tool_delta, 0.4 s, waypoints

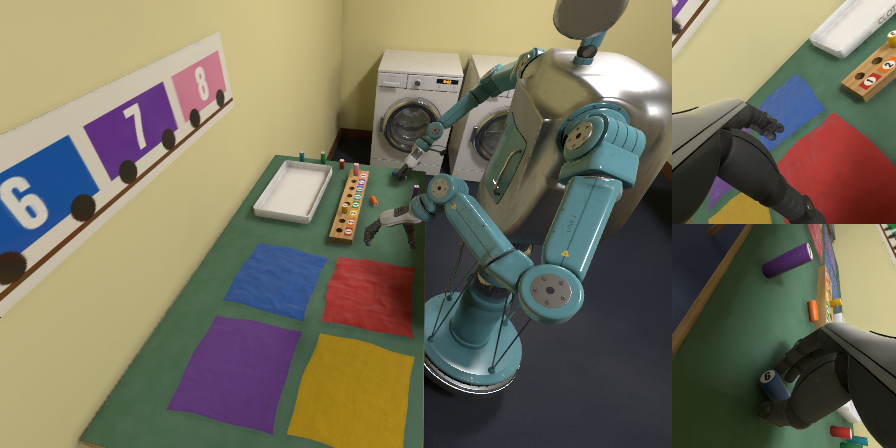R 295 800 1237, -34 91 24, -57 0 -82, 37, tips 15 21 125, 21 73 125, 4 73 125. L 151 625 639, 0 100 0, 98 0 -20, 96, tips 15 12 123, 21 -106 124, 4 -106 125. Base. Camera 818, 0 66 75, 100 -1 0

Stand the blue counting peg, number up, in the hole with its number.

R500499500500500500484t500510500i500492500m500493500 L500500500 B500500500
